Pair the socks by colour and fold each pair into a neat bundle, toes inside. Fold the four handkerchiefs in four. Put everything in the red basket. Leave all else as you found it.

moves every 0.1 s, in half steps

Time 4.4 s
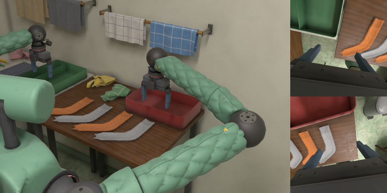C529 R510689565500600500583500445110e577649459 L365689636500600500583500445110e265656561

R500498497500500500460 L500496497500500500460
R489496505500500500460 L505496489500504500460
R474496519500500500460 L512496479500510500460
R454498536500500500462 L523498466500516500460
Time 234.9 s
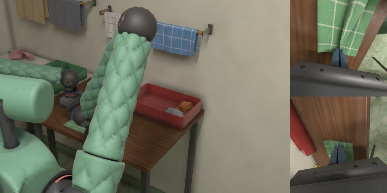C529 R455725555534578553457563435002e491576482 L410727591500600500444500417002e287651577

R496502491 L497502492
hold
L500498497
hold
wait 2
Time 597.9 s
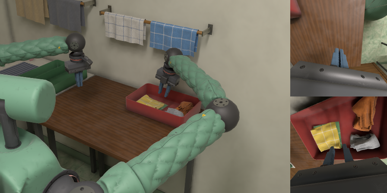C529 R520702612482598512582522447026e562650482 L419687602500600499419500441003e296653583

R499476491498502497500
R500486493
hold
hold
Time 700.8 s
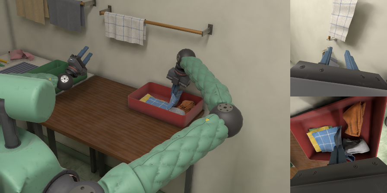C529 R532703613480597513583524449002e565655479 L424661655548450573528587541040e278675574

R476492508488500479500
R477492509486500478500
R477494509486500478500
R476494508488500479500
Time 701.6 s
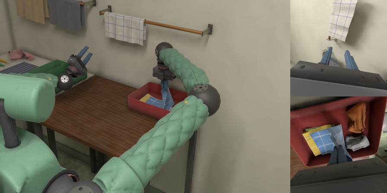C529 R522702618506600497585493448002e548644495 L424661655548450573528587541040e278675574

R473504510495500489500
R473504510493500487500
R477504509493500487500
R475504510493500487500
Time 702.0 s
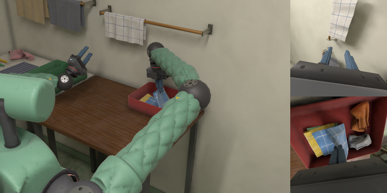C529 R517704621514599492584484449002e541643501 L424661655548451573528587541040e278675574

R474506509495500489500
R477508509494500492500
R477510509494500492500
R477510509496500491500
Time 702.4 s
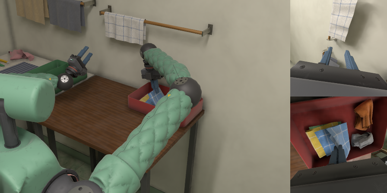C529 R512706623521597487583476449002e534643506 L424661655548451573528587541040e279675574

R476512508496500491500
R479514508497500492500
R479518508495500494500
R480518507495500494500
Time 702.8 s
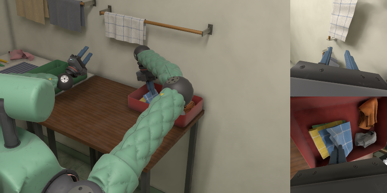C529 R507710626526595484581470450002e527645511 L424661655548450573528587541040e279675574

R480520507496500495500
R483520507498500494500
R486520505
R488518504499500496500
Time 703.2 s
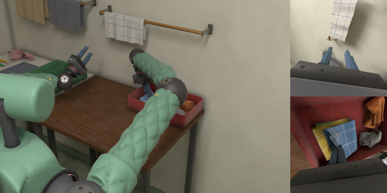C529 R504715628529594483580466451002e522648514 L424661655548451573528587541040e279675574

R493514500
R494506499499500498500
hold
hold
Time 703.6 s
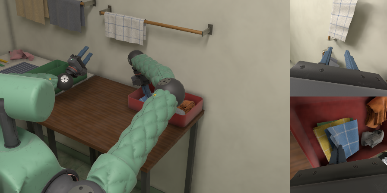C529 R503716628530594482580465451002e520649516 L424661655548450572528587541040e279675574

hold
hold
R500496497500500500523
hold
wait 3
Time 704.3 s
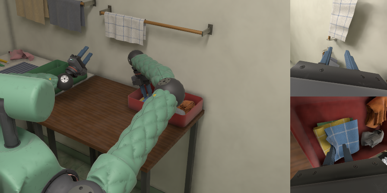C529 R503716628530594482580465451025e520649516 L424661655548451572528587541040e279675574

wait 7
R496498501501500502500
R488496504502500503500
R480494507502500503500
R477492509504500505500
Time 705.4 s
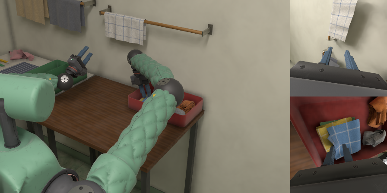C529 R501716629529594483580466451025e519649516 L424661655548451573528587541040e279675574

R475488510506500508500
R477482509507500513500
R482476506508500514500
R487474502509502513500
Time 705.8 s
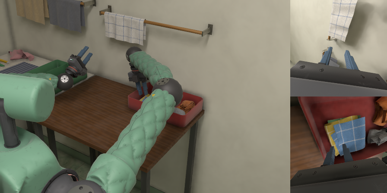C529 R496713632521597487582475449025e519649516 L424661655548451572528587541040e279675574

R490472497508506511500
R493472493505510511500
R494474492504512509500
R493472490504514509500
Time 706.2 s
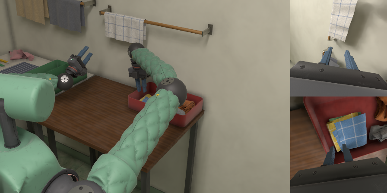C529 R494708632513599490581484443025e523648514 L424661655548450572528587541040e279675574

R495472489503512508500
R495470486501512509500
R494470485503512510500
R495470484504514509500
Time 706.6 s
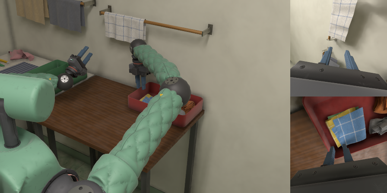C529 R493703630506599491576489436025e526646512 L424661655548450572528587541040e279675574

R497470482504514509500e505494494
R498470480504512509500e508496494
R498470477503512508500
R500472476503512508500
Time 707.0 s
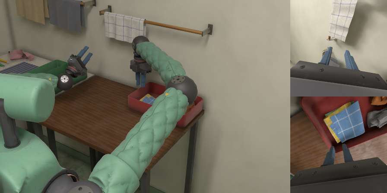C529 R492698626500600494570496429025e531643508 L424661655548450572528587541040e279675574

R499474478503510508500
R500480483502508506500
R500488490
hold
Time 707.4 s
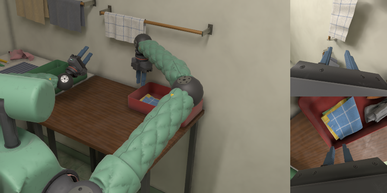C529 R492694623496600495566499425025e535641505 L424661655548450572528587541040e279675574

hold
hold
hold
hold
R497498500501502502500
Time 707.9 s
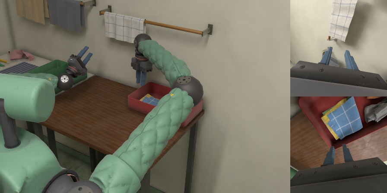C529 R492694623495600495566499425025e535641505 L424661655548451572528587541040e279675574

R491500501505504504500
R485502506507506507500e490510510
R478502511511508509500e491510509
R470502517515512514500e494514509
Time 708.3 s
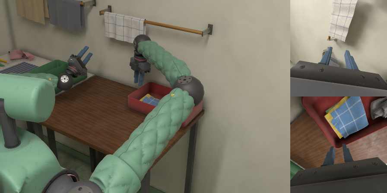C529 R488695626490600502562507422025e535641504 L424661655548450572528587541040e279675574

R462504520516516518500e496518508
R458502520518518522500e499514506
R450500524520520525500e501516504
R447496526520524528500e501518504
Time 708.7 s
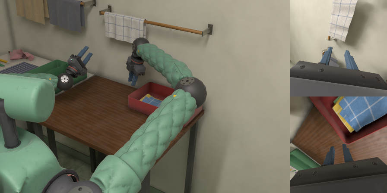C529 R479696631476596516549527417025e538642503 L424661655548450572528587541040e279675574

R441492528519526533500e501518504
R438486527520528538500e504518505
R439480525519530540500e508522501
R439474525518534546500e510520497
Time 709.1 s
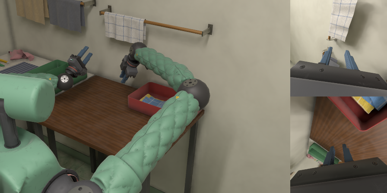C529 R466694637457583535520547414025e540643501 L424661655548450572528587541040e279675574

R440466523518534549500e510520497
R445460520515534551500e510520497
R450454516511534553500e508522501
R457450516511534556500e510524500
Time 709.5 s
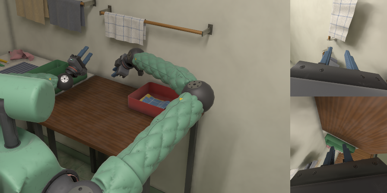C529 R455686642442561555481555419025e544643498 L424661655548450572528587541040e279675574

R464446511509534557500e512524499
R473446507508532559500e512524499
R481444504506530560500e512528499
R490448503505528558500
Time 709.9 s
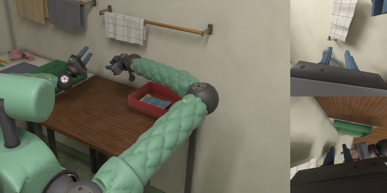C529 R450676644437532571443542430025e547643495 L424661655548450572528587541040e279675574

R497450500504526556500
R502452496504524554500
R510454493504522549500
R514460492501520546500
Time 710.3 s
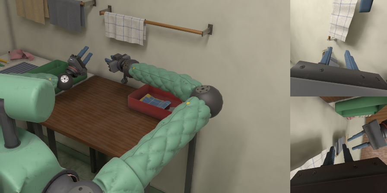C529 R451667644443508582420517442025e550645493 L424661655548450572528587541040e279675574

R516466491502518543500e505524504
R515472489503516538500
R515474489502514533500
R515478489501510529500e504526505
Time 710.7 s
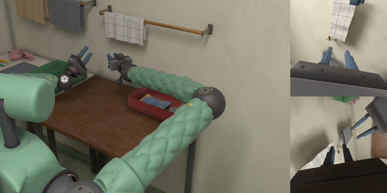C529 R454662642452494587413495452025e552645491 L424661655548450572528587541040e279675574

R514482492501508522500
R511486492502506516500
R507490493503504510500
hold
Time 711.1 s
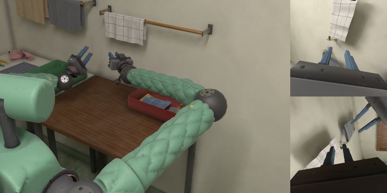C529 R456660641456488589412486455025e554647490 L424661655548450572528587541040e279675574

hold
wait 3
R500494497
hold
hold
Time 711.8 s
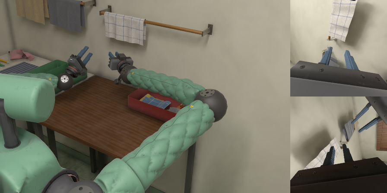C529 R456660642456488589412487455025e554647490 L424661655548451572528587541040e279675574

R500496497500500500515
R503492500502502506500 L502494499502500499500
R507488503502506513500 L503494500
R512484506505508521500 L505494504502500499500
R517478507508510529500e495560521 L506492505504500499500
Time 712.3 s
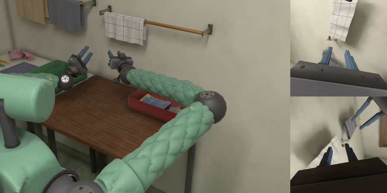C529 R457658643460483590412480457040e554651491 L424661656548450572528586542040e279675575

R520482508509512530500e494568522 L507492507
R519480506509512530500e490570524 L507492507503500498500
R519484506508512531500e491572521 L507490507
R522482504508510531500e490566520 L509490506503500498500
